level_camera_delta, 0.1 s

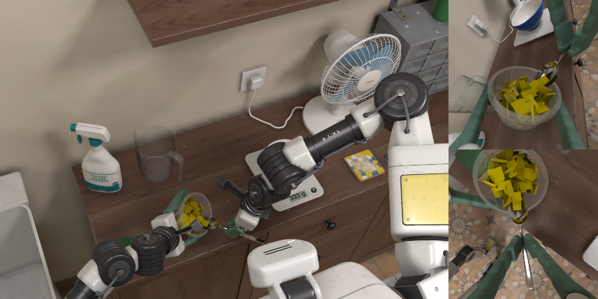R 107 1238 672, -25 96 9, 34 0 94, 6. L -7 1245 715, 36 56 75, 35 66 -66, 107. Camera 1349, 5 80 60, 100 -7 0

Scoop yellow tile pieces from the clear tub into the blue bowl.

R500497500500500501494 L497501501498500493496
